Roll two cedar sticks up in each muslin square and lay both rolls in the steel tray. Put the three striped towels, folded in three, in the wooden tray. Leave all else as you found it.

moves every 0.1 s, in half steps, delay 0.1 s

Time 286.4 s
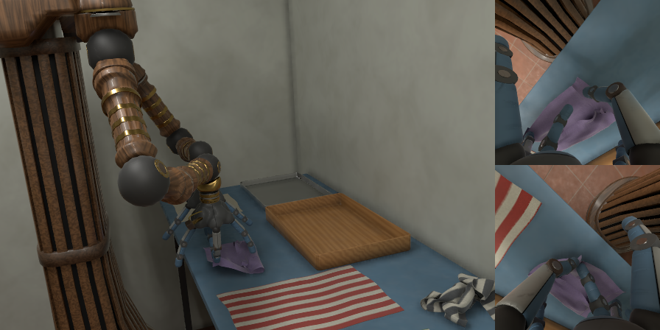C515 R459668607500600500476500597000t500491680i615500677m501510681r385500677e434575509 L451667651500600500476500597038t500529679i646500658m500472678r355500658e420606750

R494510500 L493508504
R494510500e491506502 L495508505r498500498
R494510500 L495506505t500499500i502500498m500501500r497500497
R494510500 L495506505
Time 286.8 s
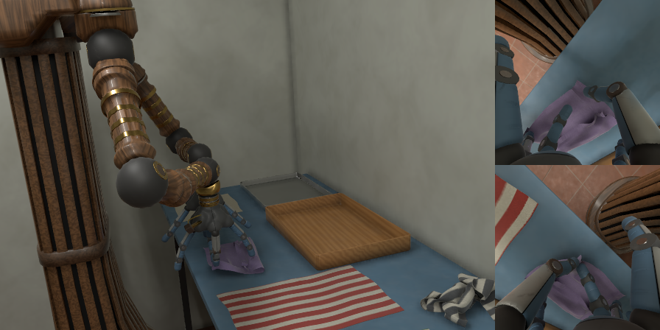C515 R458671607500600500476500597000t500491680i615500677m501510681r385500677e433576510 L450669652500600500476500597038t500529679i644500659m500471679r356500660e420605751

R494510500 L495508505
R496510501 L495508505
R496506501 L495504503i503500497
R496502501 L496502501
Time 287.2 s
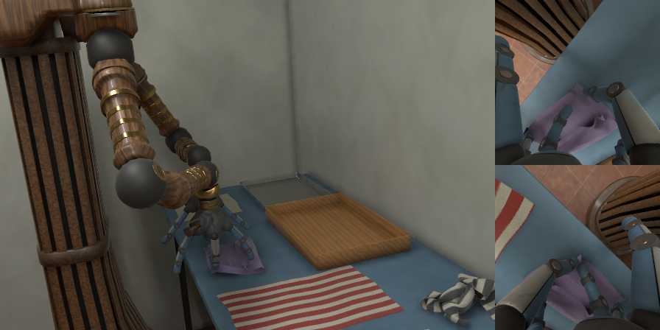C515 R458673607500600500476500597000t500491680i615500677m501510681r385500677e433576510 L449671652500600500476500597037t500528679i644500660m500472679r357500660e419605752

hold
hold
hold
L498502501t500495500i502500498m500505500r497500498
L498504500t500497499m500505498r498500498
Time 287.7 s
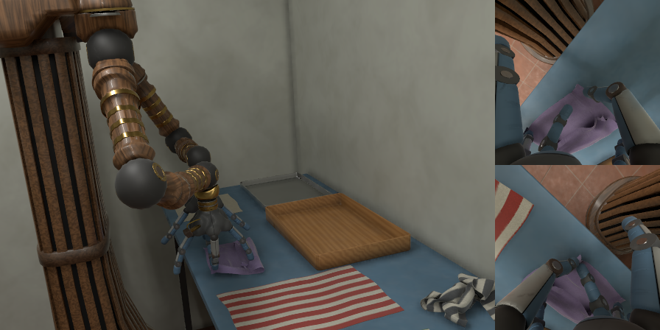C515 R457673607500600500476500597000t500491680i615500677m501510681r385500677e433576510 L449671652500600500476500597035t500527679i643500660m500473679r356500659e419605752

L499506496t500498500m500503500r498500498
L500510494t500499500m500502499r499500499
L500510494t500496498i501500499m500506497r503500502
L499510496t500499499i503500497m500502499r500500499
